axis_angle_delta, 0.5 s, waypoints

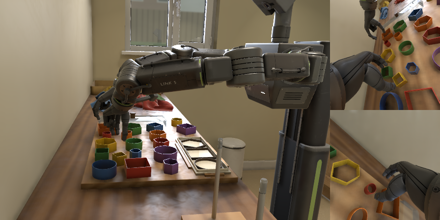R 704 -48 114, 0 0 -100, 100 0 0, 51, tips 13 7 105, 20 70 105, 5 72 105, -8 34 56, -18 32 50. L 655 176 116, 0 0 -100, -41 91 0, 51, tips 13 -7 105, 20 -70 106, 5 -72 105, -9 -33 56, -18 -32 50. Base. Camera 653 1009 388, -16 -96 -22, -99 15 4

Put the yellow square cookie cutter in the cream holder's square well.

right position: 0.1 0.0 -4.0; rotation: 0.02 -1.00 0.02 0.4; gripper: 4.7; thumb: 0.0 0.2 0.0; index: 0.0 -0.1 0.0; middle: 0.0 -0.3 0.0; ring: 0.0 0.0 0.1; little: 0.0 0.1 0.0
left position: 0.0 0.0 -3.5; rotation: 0.42 -0.88 0.23 0.1; gripper: 4.7; thumb: 0.0 -0.2 0.0; index: 0.0 0.1 0.0; middle: 0.0 0.3 0.0; ring: 0.0 -0.1 -0.1; little: 0.1 -0.1 0.0
base: 0.0 0.0 0.0
